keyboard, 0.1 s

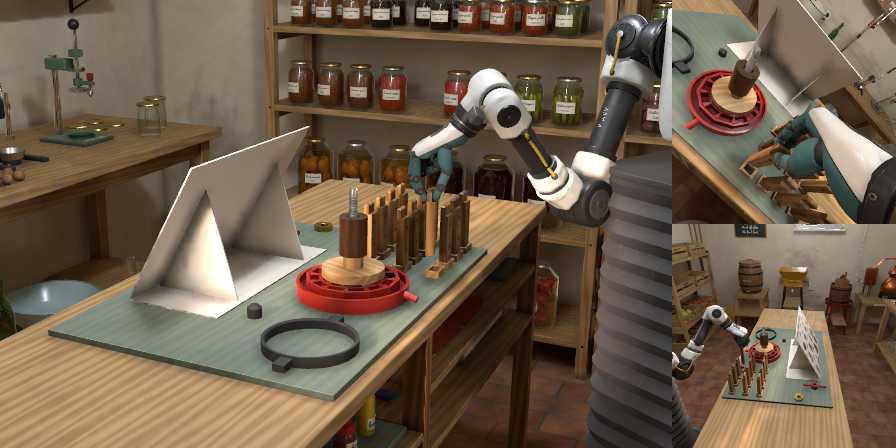R 182 458 1715, 0 100 0, -98 0 21, 5, tips 15 37 124, 24 57 126, 6 57 125, -9 41 57, -21 40 52. Base. Camera 639, 0 29 96, 100 0 0

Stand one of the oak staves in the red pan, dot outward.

> a6 r3 s5 q5 x5
